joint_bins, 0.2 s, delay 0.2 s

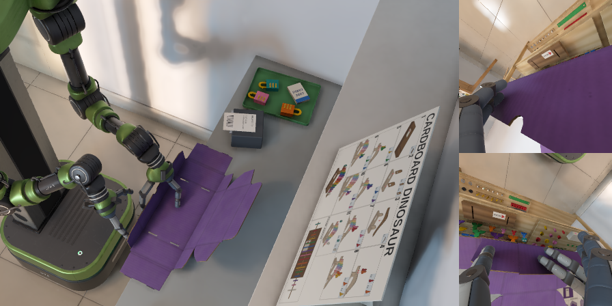R joints -25 -9 136 -33 -99 -97, 436 -103 837, 33 29 -90, -47 88 11, 126, tips 0 -76 146, 12 74 147, -12 74 147. L joints -25 -1 118 -14 -74 -97, 514 -22 811, 28 -62 -73, 75 62 -23, 96, tips 0 58 145, 12 -53 147, -12 -58 147. Torso joints 506. Base. Camera 998 -696 2471, -18 49 -85, 91 40 4

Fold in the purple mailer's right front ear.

142 141 119 156 126 109 255 128 128 128 128 128 128 128 128 128 128 128 128 128 128 128 196 128 129 129 128 125 128 128 128 128 128 128 128 128
